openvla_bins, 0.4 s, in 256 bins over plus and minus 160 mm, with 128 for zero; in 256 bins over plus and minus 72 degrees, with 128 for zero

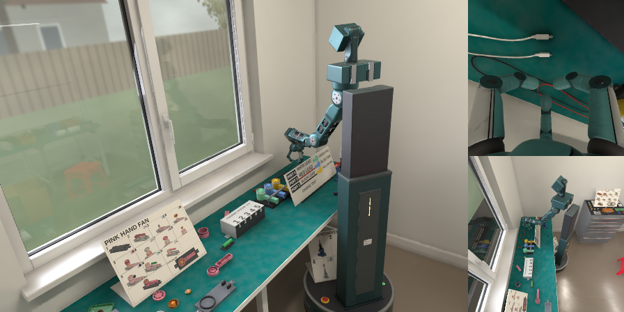R 443 44 2338, 11 93 35, -65 33 -68, 27, tips 0 -22 136, 19 11 136, -19 11 136. Base. Camera 1803, -10 -92 -37

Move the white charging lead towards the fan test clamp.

131 148 136 129 127 128 48 128 128 128 128 128 128 128 128 128 128 128 128
